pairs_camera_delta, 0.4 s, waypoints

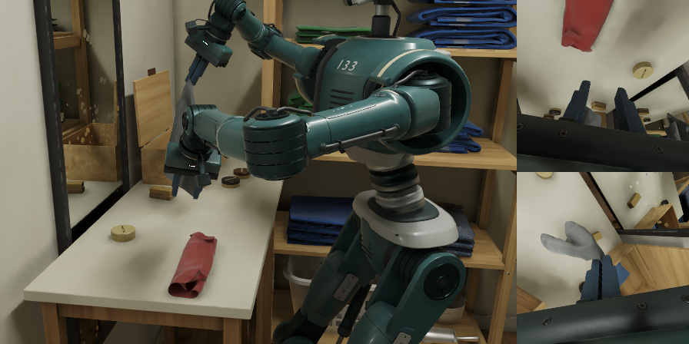R -170 -237 1366, -50 77 40, -73 -62 28, 2. L -158 41 1160, -24 67 71, -97 -15 -20, 35. Base. Camera 542, 2 -95 -30

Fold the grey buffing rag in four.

R: position x=-3 y=+6 z=-10 rotation rx=-3.2 ry=+8.4 rz=+3.6 grip=-2 | L: position x=-4 y=-1 z=+21 rotation rx=+11.9 ry=+0.6 rz=-2.8 | base forward=+0 left=+0 turn_left=+0.0
